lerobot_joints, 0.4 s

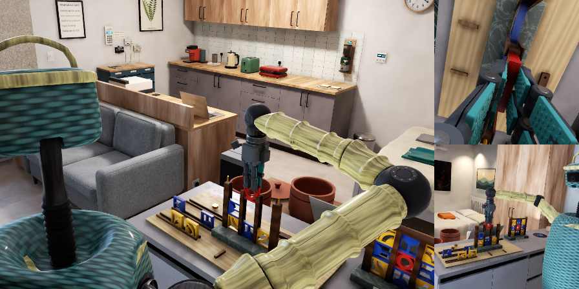R joints 122 55 72 105 110 94 -8, 696 -293 258, -1 0 -100, 83 -56 -1, 11. Torso joints 689. Base. Camera -429 -320 821, 93 12 -36, 15 -99 4
{"j1.pos": 122.3, "j2.pos": 54.9, "j3.pos": 72.0, "j4.pos": 105.4, "j5.pos": 110.1, "j6.pos": 94.0, "j7.pos": -7.5, "grip.pos": 10, "t1.pos": 688.9, "forward.pos": 0.0, "left.pos": 0.0, "turn_left.pos": 0.0}

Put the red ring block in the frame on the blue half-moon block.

{"j1.pos": 121.8, "j2.pos": 55.2, "j3.pos": 71.6, "j4.pos": 106.0, "j5.pos": 109.6, "j6.pos": 93.2, "j7.pos": -7.4, "grip.pos": 0, "t1.pos": 689.0, "forward.pos": 0.1, "left.pos": 0.0, "turn_left.pos": 0.0}
